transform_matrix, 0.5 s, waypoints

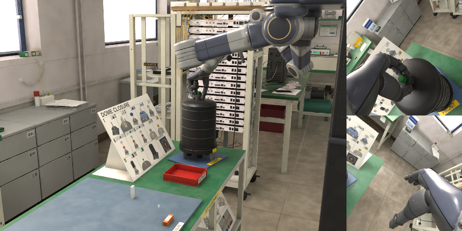R 430 -430 422, 0 0 -100, 100 0 0, 96, tips 15 -12 123, 21 106 124, 4 106 125, -13 107 122, -28 104 102. L 479 -141 290, -1 1 -100, -93 37 1, 23, tips 16 -28 124, 24 -66 126, 6 -66 125, -10 -40 58, -21 -39 53. Base. Camera -111 1341 611, 42 -87 -25, -90 -44 0
right matrix: -0.001 1.000 -0.004 0.430 1.000 0.001 0.003 -0.430 0.003 -0.004 -1.000 0.422; gripper: 0.096; thumb: 0.015 -0.012 0.123; index: 0.021 0.106 0.124; middle: 0.004 0.106 0.125; ring: -0.013 0.107 0.122; little: -0.028 0.104 0.102
left matrix: -0.370 -0.929 -0.009 0.479 -0.929 0.370 0.005 -0.141 -0.002 0.010 -1.000 0.290; gripper: 0.023; thumb: 0.016 -0.028 0.124; index: 0.024 -0.066 0.126; middle: 0.006 -0.066 0.125; ring: -0.010 -0.040 0.058; little: -0.021 -0.039 0.053
base: 0.000 0.000 0.000

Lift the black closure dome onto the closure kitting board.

right matrix: 0.000 1.000 -0.003 0.428 1.000 0.000 0.002 -0.429 0.002 -0.003 -1.000 0.423
left matrix: -0.370 -0.929 -0.004 0.478 -0.929 0.370 0.002 -0.141 0.000 0.005 -1.000 0.307; gripper: 0.008; thumb: 0.019 -0.066 0.106; index: 0.021 -0.044 0.117; middle: 0.005 -0.045 0.116; ring: -0.011 -0.041 0.057; little: -0.021 -0.041 0.051
